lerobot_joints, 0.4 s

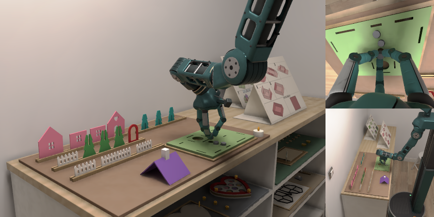R joints 22 15 75 -46 -108 -72, 365 -217 855, -9 -11 -99, 73 67 -14, 11, tips 0 -12 152, 13 8 152, -13 7 152. Torso joints 792. Base. Camera -107 744 1193, 56 -80 -23, -82 -57 -1
{"j1.pos": 21.9, "j2.pos": 15.1, "j3.pos": 75.3, "j4.pos": -45.6, "j5.pos": -108.2, "j6.pos": -71.6, "grip.pos": 8, "thumb_x.pos": 0.0, "thumb_y.pos": -12.0, "thumb_z.pos": 151.9, "index_x.pos": 13.0, "index_y.pos": 7.5, "index_z.pos": 151.8, "middle_x.pos": -12.9, "middle_y.pos": 7.5, "middle_z.pos": 151.9, "t1.pos": 792.4, "forward.pos": 0.0, "left.pos": 0.0, "turn_left.pos": 0.0}

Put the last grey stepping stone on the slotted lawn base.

{"j1.pos": 22.0, "j2.pos": 15.2, "j3.pos": 74.4, "j4.pos": -45.3, "j5.pos": -107.6, "j6.pos": -71.3, "grip.pos": 0, "thumb_x.pos": 0.0, "thumb_y.pos": 7.3, "thumb_z.pos": 140.2, "index_x.pos": -13.0, "index_y.pos": -5.5, "index_z.pos": 133.8, "middle_x.pos": 12.8, "middle_y.pos": -6.9, "middle_z.pos": 133.7, "t1.pos": 792.4, "forward.pos": 0.0, "left.pos": 0.0, "turn_left.pos": 0.0}
